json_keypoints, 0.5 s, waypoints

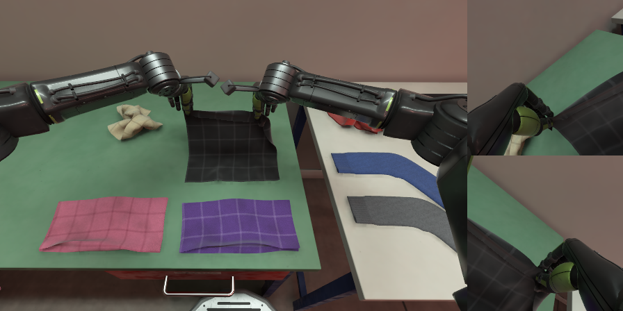R 615 -70 953, 9 1 -100, 100 1 9, 0, tips 18 40 125, 22 53 126, 4 47 125, -13 47 122, -28 49 109. L 620 137 967, 8 1 -100, -100 -1 -8, 0, tips 15 -39 126, 22 -52 126, 4 -50 126, -13 -47 121, -28 -49 109. Base. Head 0 52. Camera 100 1 1403, 62 0 -79, 0 -100 0
{"right": {"points": [603.7, -70.6, 1072.8, 604.8, -69.8, 952.4, 624.7, -69.6, 954.2], "thumb": [18.4, 39.6, 124.7], "index": [22.3, 53.2, 126.4], "middle": [3.7, 47.2, 125.0], "ring": [-12.9, 46.9, 121.9], "little": [-28.0, 48.6, 109.3]}, "left": {"points": [610.5, 136.2, 1087.1, 610.2, 137.3, 966.6, 630.1, 137.6, 968.3], "thumb": [14.6, -39.1, 125.5], "index": [22.0, -51.5, 126.1], "middle": [3.9, -49.6, 125.6], "ring": [-13.0, -47.4, 121.2], "little": [-27.6, -48.8, 109.2]}, "base": [0.0, 0.0, 0.000], "head": [0.004, 0.900]}

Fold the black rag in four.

{"right": {"points": [649.2, -71.1, 1046.3, 641.2, -69.5, 926.2, 661.2, -69.2, 926.6], "thumb": [16.1, 54.9, 119.2], "index": [20.5, 42.0, 122.1], "middle": [3.9, 43.4, 123.2], "ring": [-12.8, 47.4, 121.5], "little": [-27.9, 48.6, 109.3]}, "left": {"points": [661.2, 137.9, 1059.2, 652.6, 138.2, 939.1, 672.6, 138.4, 939.3], "thumb": [17.0, -58.4, 118.8], "index": [20.0, -39.4, 121.7], "middle": [4.3, -46.1, 123.7], "ring": [-13.0, -47.2, 121.1], "little": [-27.5, -48.7, 109.3]}, "head": [0.003, 0.900]}
